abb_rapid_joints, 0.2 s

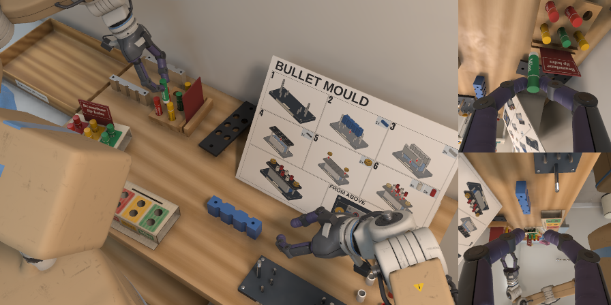R joints 124 51 -119 110 -32 40 -13, 380 -140 174, -6 74 -67, -100 -7 0, 24, tips 0 -21 146, 0 20 147. L joints 126 47 -113 81 -73 32 -23, 483 325 170, 20 -35 -91, 88 48 1, 11, tips 0 13 146, 0 -15 146. Torso joints 468. Base. Camera -34 -427 1009, 44 46 -77, 70 -71 -3
T_ROB_R: MoveAbsJ [124.2,50.6,-118.6,109.6,-31.9,40.5,-13.4], vmax, fine, tool0;
T_ROB_R: g_MoveTo 24.2;
T_ROB_R: Set_thumb [0.0,-20.9,146.0];
T_ROB_R: Set_index [0.0,19.9,146.7];
T_ROB_L: MoveAbsJ [126.0,47.2,-113.2,81.2,-72.7,32.5,-22.6], vmax, fine, tool0;
T_ROB_L: g_MoveTo 11.1;
T_ROB_L: Set_thumb [0.0,12.6,145.7];
T_ROB_L: Set_index [0.0,-15.1,146.3];
Set_torso [468.5];
Set_base [0.0,0.0,0.0];

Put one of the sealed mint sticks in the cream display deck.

T_ROB_R: MoveAbsJ [124.3,50.6,-118.5,109.6,-31.9,40.5,-13.4], vmax, fine, tool0;
T_ROB_R: Set_thumb [0.0,-20.7,146.5];
T_ROB_R: Set_index [0.0,20.2,146.8];
T_ROB_L: MoveAbsJ [128.4,48.2,-115.1,91.0,-69.9,36.7,-26.6], vmax, fine, tool0;
T_ROB_L: g_MoveTo 0.0;
T_ROB_L: Set_thumb [0.0,3.1,142.0];
T_ROB_L: Set_index [0.0,-1.4,140.4];
